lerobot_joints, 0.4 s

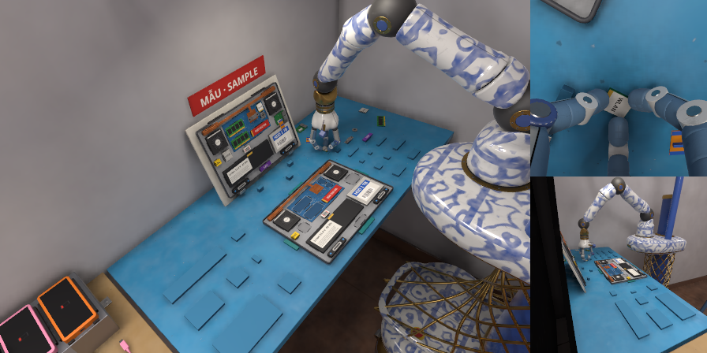R joints -12 55 -18 92 25 37 -19, 566 -10 16, 0 0 -100, 100 0 0, 20, tips 0 -18 146, 15 9 147, -15 9 147. Torso joints 579. Base. Camera 4 794 775, 56 -49 -67, -74 -67 -12
{"j1.pos": -11.7, "j2.pos": 54.7, "j3.pos": -18.1, "j4.pos": 92.1, "j5.pos": 24.8, "j6.pos": 37.0, "j7.pos": -18.9, "grip.pos": 14, "thumb_x.pos": 0.0, "thumb_y.pos": -17.9, "thumb_z.pos": 146.3, "index_x.pos": 15.4, "index_y.pos": 9.1, "index_z.pos": 146.5, "middle_x.pos": -15.5, "middle_y.pos": 8.7, "middle_z.pos": 146.6, "t1.pos": 578.7, "forward.pos": 0.0, "left.pos": 0.0, "turn_left.pos": 0.0}

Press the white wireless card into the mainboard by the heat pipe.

{"j1.pos": -11.8, "j2.pos": 54.7, "j3.pos": -18.1, "j4.pos": 92.1, "j5.pos": 24.8, "j6.pos": 37.0, "j7.pos": -18.9, "grip.pos": 9, "thumb_x.pos": 0.0, "thumb_y.pos": -10.6, "thumb_z.pos": 146.5, "index_x.pos": 14.6, "index_y.pos": 7.5, "index_z.pos": 146.7, "middle_x.pos": -13.7, "middle_y.pos": 8.2, "middle_z.pos": 146.7, "t1.pos": 578.7, "forward.pos": 0.0, "left.pos": 0.1, "turn_left.pos": 0.0}
